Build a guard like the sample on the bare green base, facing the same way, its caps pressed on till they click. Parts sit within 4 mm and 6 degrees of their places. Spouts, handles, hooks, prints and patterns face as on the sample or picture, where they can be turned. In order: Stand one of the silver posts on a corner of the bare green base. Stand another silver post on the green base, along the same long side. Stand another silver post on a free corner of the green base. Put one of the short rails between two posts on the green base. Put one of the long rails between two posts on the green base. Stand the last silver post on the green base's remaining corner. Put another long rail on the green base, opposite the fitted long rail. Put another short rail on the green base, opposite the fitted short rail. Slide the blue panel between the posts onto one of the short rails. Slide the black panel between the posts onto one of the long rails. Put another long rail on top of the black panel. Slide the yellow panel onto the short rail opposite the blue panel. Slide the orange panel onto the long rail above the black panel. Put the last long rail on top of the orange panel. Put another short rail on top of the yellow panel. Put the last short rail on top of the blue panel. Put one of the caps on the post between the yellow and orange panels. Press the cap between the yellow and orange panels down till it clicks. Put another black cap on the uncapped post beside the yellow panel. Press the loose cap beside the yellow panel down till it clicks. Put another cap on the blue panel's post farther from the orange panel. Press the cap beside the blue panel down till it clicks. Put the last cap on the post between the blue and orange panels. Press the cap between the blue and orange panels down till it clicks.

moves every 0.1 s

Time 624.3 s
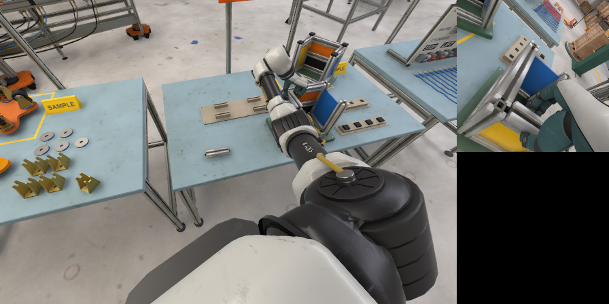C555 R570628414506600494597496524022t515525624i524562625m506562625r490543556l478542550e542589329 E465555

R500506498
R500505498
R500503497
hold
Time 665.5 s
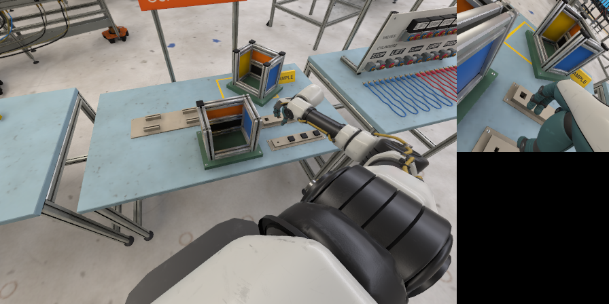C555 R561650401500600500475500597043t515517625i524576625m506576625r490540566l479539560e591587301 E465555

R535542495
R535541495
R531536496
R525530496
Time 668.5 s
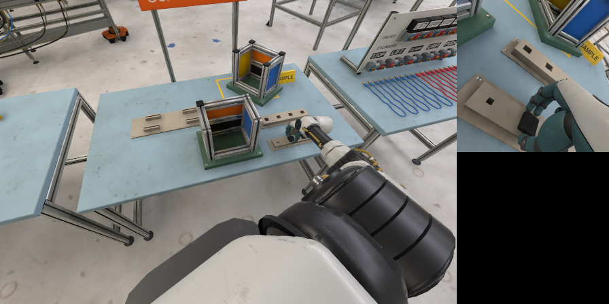C555 R581680399500600500474500597035t515522625i524572625m506572625r490540566l479539560e578599303 E465555

Rt500505500i500495500m500496500
Rt499505500i500495500m500496500
Rt499505500i500495500m500501500
Rt500503499i500499499m500499499
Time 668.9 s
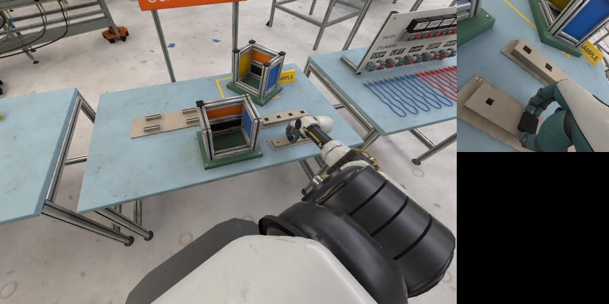C555 R581680399500600500474500597030t515525625i524568626m506571625r490540566l479539560e578599303 E465555

Rt501508498i499496499m500496499r500500498l500500499
Rt501513496i499493498m500494498r500500497l501500497
Rt501515496m500492498r500500497
Rr500500497l501501497
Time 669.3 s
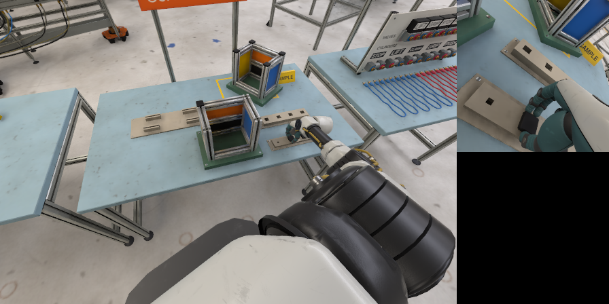C555 R581680399500600500474500597030t515525624i524569625m507571625r490540563l479539557e578599303 E465555

Rr500500497l501500497
Rr500500497l500500498
Rr500500497l500500498
hold
Rr500501497l500501498
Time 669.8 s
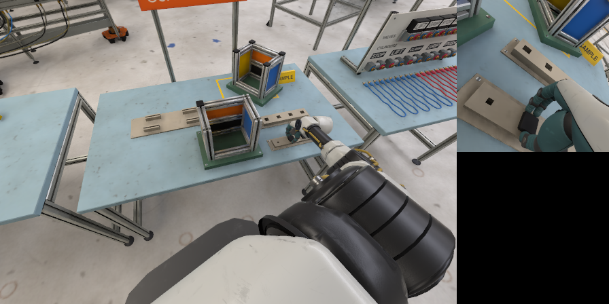C555 R581680399500600500474500597030t515525624i524569625m507571625r490540559l479540554e578599303 E465555

R499496499
R499491499
R499482498r499501499l500501498
R498472498
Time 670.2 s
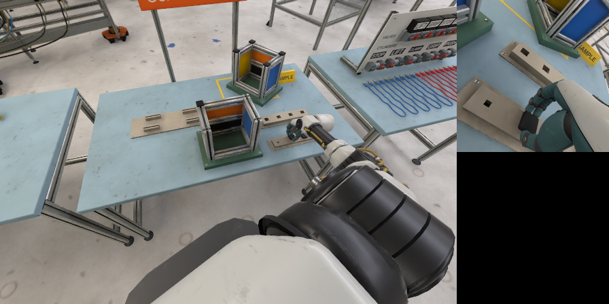C555 R581677399500600500474500597027t515527624i524568625m507569625r490541557l479541552e581597302 E465555

R492470493
R484472485i499492499r500502499
R474478475
R465483467
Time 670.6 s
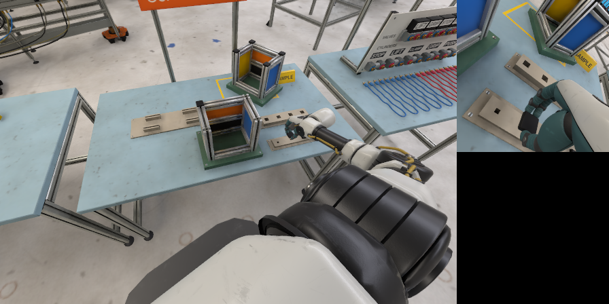C555 R574666392500600500474500597027t515527624i524568626m507569625r490543556l478541551e593589296 E465555

R459487462
R456488459
R456487460
R457487461
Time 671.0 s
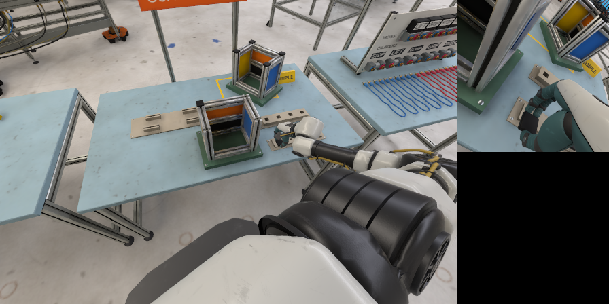C555 R557662377500600501474499597027t515527624i524568626m507569625r490543556l478541551e601581290 E465555

R456485463
R455482466
R454478471
R453473476
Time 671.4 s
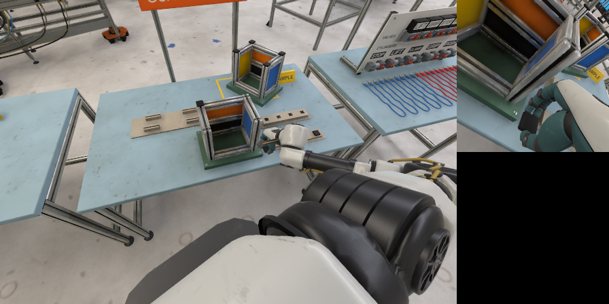C555 R539654364500600501475499597027t515527624i524568626m507569625r490543556l478541551e602583286 E465555

R452470482
R451468489
R451468497
R451467503
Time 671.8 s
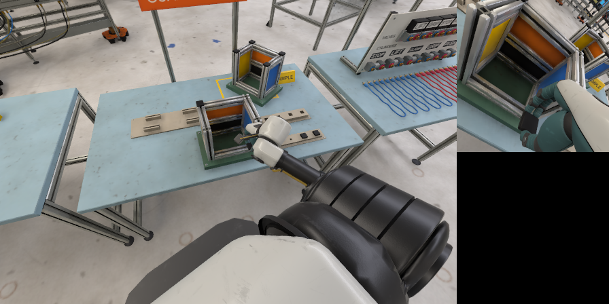C555 R520642360499600500474499597027t515527624i524568626m507569625r490543556l478541551e585606280 E465555

R451467508
R452467513
R452467516
R453467516
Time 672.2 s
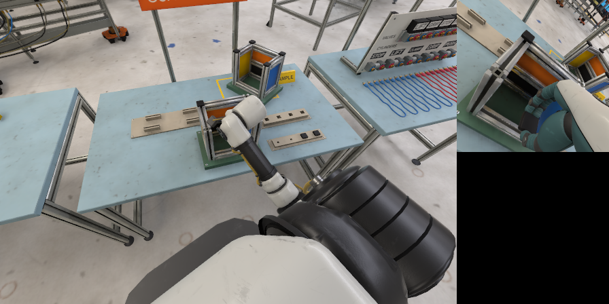C555 R501629366500600500474500597027t515527624i524568626m507569625r490543556l478541551e548623284 E465555

R453468514
R454468512
R460472506
R467476499
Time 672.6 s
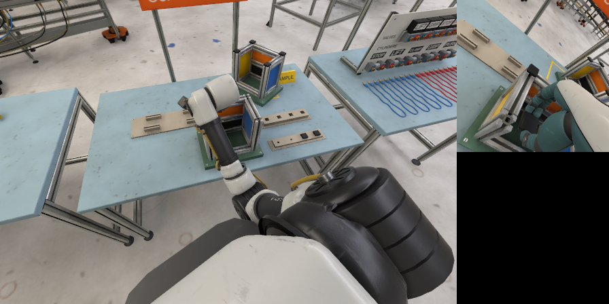C555 R484617370500600500474500597027t515527624i524568626m507569625r490543556l478541551e517620291 E465555

R477487495
R487499495
R495507497
R498511498
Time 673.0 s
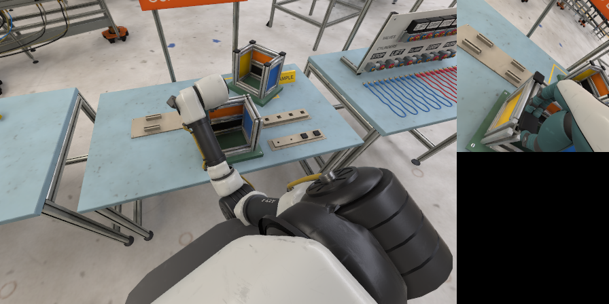C555 R480617369500600500474500597027t515527624i524568626m507569625r490543556l478541551e508619289 E465555

R500509498
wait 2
R499498499
hold
R499499499
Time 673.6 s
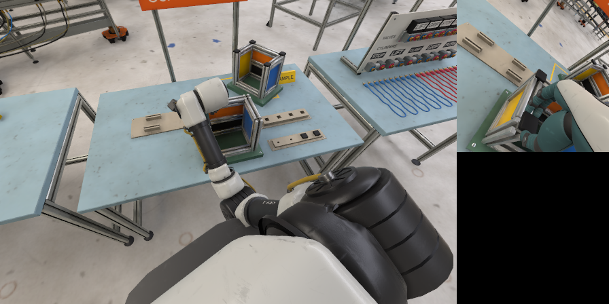C555 R479619369500600500474500597027t515527624i524568626m507569625r490543556l478541551e509619288 E465555

R500501499501501500500
R500503498502501500500
R500504497504501500500
R500505497504502500500t503513497i499492497m499496499
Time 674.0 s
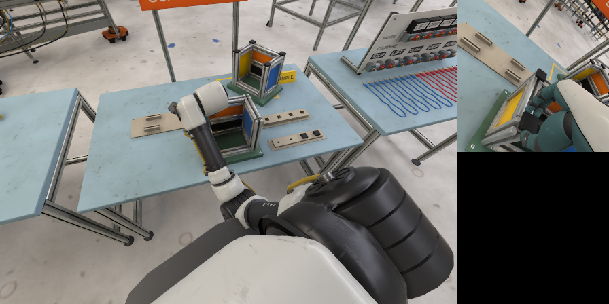C555 R480621369500600503475497597027t515527624i524568626m507569625r490543556l478541551e509620285 E465555

R500507497503502501500
R500507498502501500500
R500506499501500500500
R499505499
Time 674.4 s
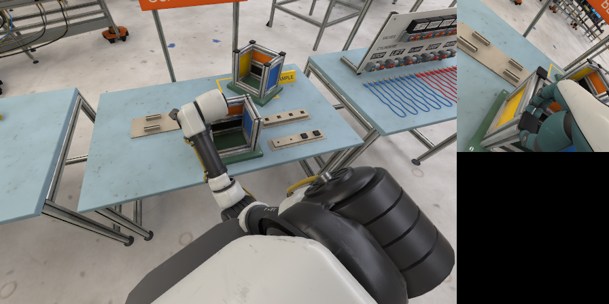C555 R480624369499600506477494597027t516526624i524568625m506569625r490543556l478541551e510622282 E465555

hold
hold
Rt501514497
hold
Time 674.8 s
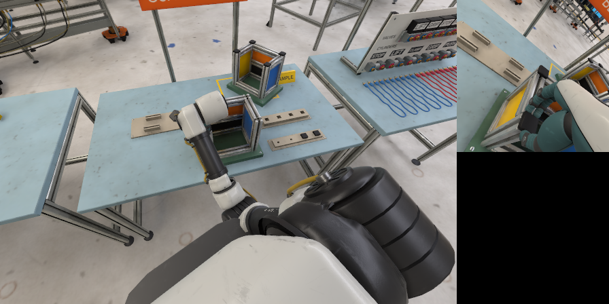C555 R480625368499600506477494597027t516526624i524568625m506569625r490543556l478541551e510622281 E465555

hold
Rt501507498i499496499m500498499
R499497499t501500500i500500501m500499500
Rt500498500i500502500m500502500
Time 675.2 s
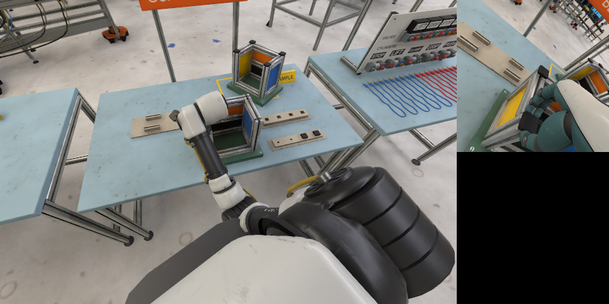C555 R480625368499600506477494597028t516526624i524569625m506569625r490543556l478541551e510622281 E465555

Rt500496500i500504500m500504500
Rt500493500i500507499m500508500r500499502l500499501
Rt500493500i500506500m500505500r500497503l500498505
Rt500496500r500499505
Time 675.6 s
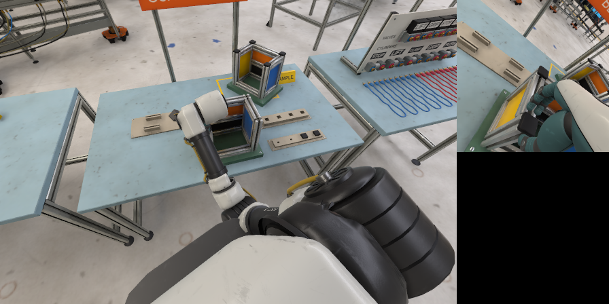C555 R479625368499600506477494597041t516519624i524575625m506576625r490542558l478540552e510622281 E465555

Rr500499503
Rr500500502l501500502
Rr500500502l501500502
R500499499r500500502
Rr500500502l500500502
